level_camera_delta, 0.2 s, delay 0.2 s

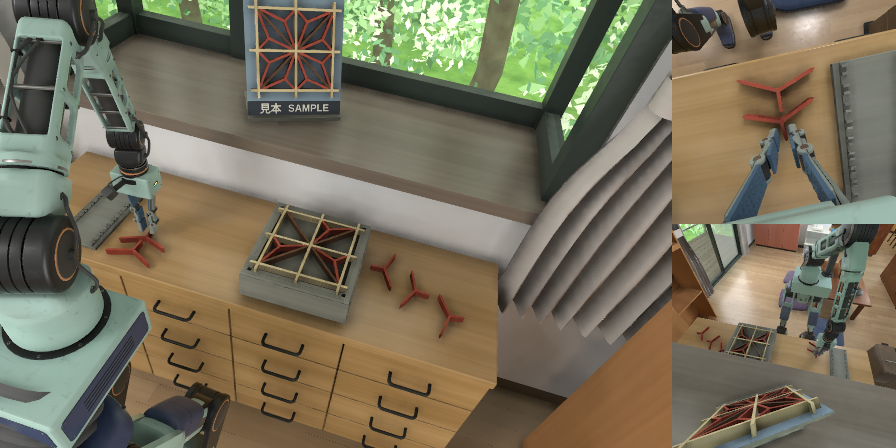R -396 888 858, 0 100 0, -98 0 20, 18. Base. Camera 934, 8 69 72, 99 -12 0

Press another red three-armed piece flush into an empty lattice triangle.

R500516499501500500500 B500500500
